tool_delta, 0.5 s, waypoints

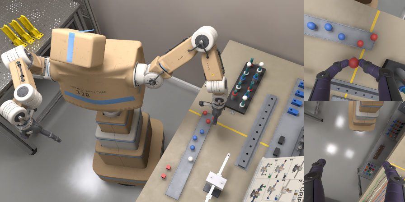R -547 1108 473, 0 100 0, 99 0 -14, 126, tips 0 -74 146, 0 74 147. L 201 1394 675, 0 100 -1, 17 1 98, 17, tips 0 16 145, 0 -18 146. Base. Camera 2365, -7 87 49, 100 8 0

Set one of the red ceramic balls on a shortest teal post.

R500500500500500500500i500500500 L432630477499500503486t500480491i500530485
